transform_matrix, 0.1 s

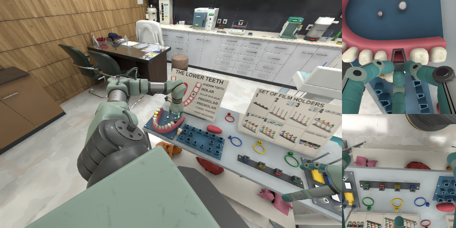R 436 -119 256, 0 0 -100, 0 100 0, 142, tips 0 -82 147, 71 41 147, -71 41 147. L 396 463 75, 0 0 -100, 77 64 0, 9, tips 0 16 146, 14 -8 146, -4 -3 146. Base. Head 54 46. Camera 72 68 647, 40 56 -72, 81 -58 0
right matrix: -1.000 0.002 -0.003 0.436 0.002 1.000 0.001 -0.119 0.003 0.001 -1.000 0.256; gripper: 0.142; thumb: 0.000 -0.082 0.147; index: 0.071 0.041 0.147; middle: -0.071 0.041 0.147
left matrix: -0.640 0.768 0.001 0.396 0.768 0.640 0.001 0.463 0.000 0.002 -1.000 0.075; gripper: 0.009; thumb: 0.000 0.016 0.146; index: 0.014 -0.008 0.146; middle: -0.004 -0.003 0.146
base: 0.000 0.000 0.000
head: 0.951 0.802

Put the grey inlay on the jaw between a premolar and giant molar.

left matrix: -0.662 0.749 -0.002 0.395 0.749 0.662 -0.002 0.466 0.000 -0.002 -1.000 0.074; gripper: 0.000; thumb: 0.000 0.009 0.143; index: 0.007 -0.002 0.142; middle: 0.000 0.001 0.143
